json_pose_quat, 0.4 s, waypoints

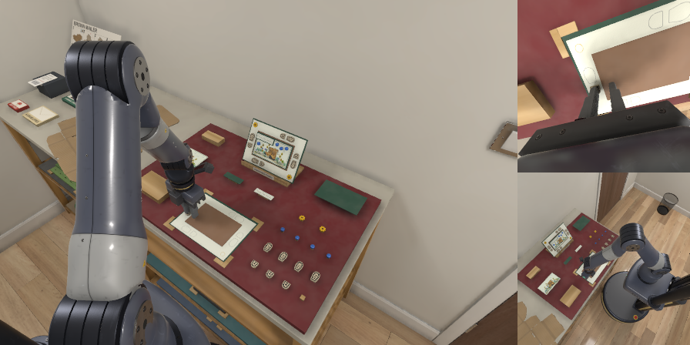R 408 235 41, 1 0 -100, -1 -100 0, 22. Base. Camera 61 -285 764, 58 43 -69, 59 -81 -1
{"arm": {"position": [0.408, 0.235, 0.041], "rotation": [0.001, 1.000, -0.005, 0.003], "gripper": 0.022}, "base": [0.000, 0.000, 0.000]}

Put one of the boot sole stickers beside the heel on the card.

{"arm": {"position": [0.410, 0.199, 0.061], "rotation": [0.003, 1.000, -0.003, 0.003]}}
